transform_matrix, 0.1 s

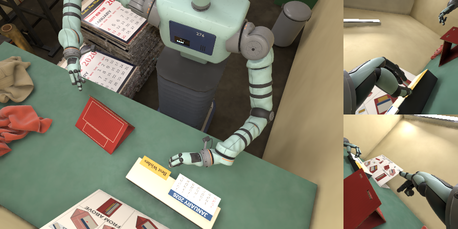R 439 -326 147, 51 43 -74, 67 34 66, 0, tips 41 74 76, 12 54 108, 5 37 63. L 563 110 86, 47 -64 -60, -36 48 -80, 14, tips 11 -11 105, 17 -36 99, 4 -38 98. Base. Camera 749 175 904, -41 -15 -90, -40 92 2
right matrix: -0.535 0.673 0.510 0.439 0.836 0.338 0.431 -0.326 0.118 0.657 -0.744 0.147; gripper: 0.000; thumb: 0.041 0.074 0.076; index: 0.012 0.054 0.108; middle: 0.005 0.037 0.063
left matrix: -0.803 -0.359 0.475 0.563 -0.595 0.483 -0.642 0.110 0.001 -0.798 -0.602 0.086; gripper: 0.014; thumb: 0.011 -0.011 0.105; index: 0.017 -0.036 0.099; middle: 0.004 -0.038 0.098
base: 0.000 0.000 0.000

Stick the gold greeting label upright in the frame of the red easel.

right matrix: -0.536 0.672 0.511 0.439 0.836 0.338 0.432 -0.325 0.118 0.658 -0.744 0.147; thumb: 0.027 0.038 0.067; index: 0.008 0.048 0.106
left matrix: -0.802 -0.361 0.476 0.571 -0.597 0.484 -0.640 0.103 0.000 -0.797 -0.604 0.066; gripper: 0.013
